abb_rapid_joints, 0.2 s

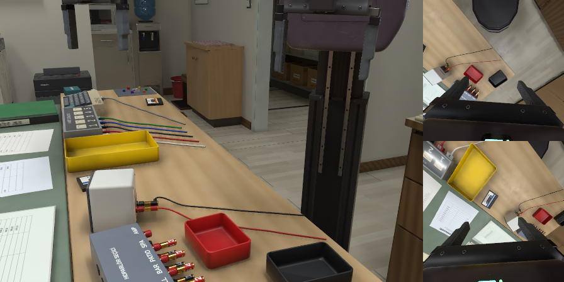R joints -25 136 17 96 -66 38 121, 489 -400 300, 3 1 -100, -2 100 1, 110. L joints 119 12 -111 81 -79 31 155, 526 35 284, 0 -3 -100, 3 100 -3, 110. Torso joints 748. Camera 1117 129 368, -86 -39 -32, -41 91 0
T_ROB_R: MoveAbsJ [-25.3,135.7,17.3,95.8,-65.9,37.8,121.2], vmax, fine, tool0;
T_ROB_R: g_MoveTo 110.0;
T_ROB_L: MoveAbsJ [119.2,12.1,-110.5,80.8,-79.3,30.6,155.2], vmax, fine, tool0;
T_ROB_L: g_MoveTo 110.0;
Set_torso [747.9];

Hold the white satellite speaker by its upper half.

T_ROB_R: MoveAbsJ [-25.3,132.5,20.4,98.1,-63.5,33.4,121.1], vmax, fine, tool0;
T_ROB_R: g_MoveTo 102.0;
T_ROB_L: MoveAbsJ [119.7,7.6,-114.4,76.2,-70.0,35.2,153.5], vmax, fine, tool0;
T_ROB_L: g_MoveTo 70.0;
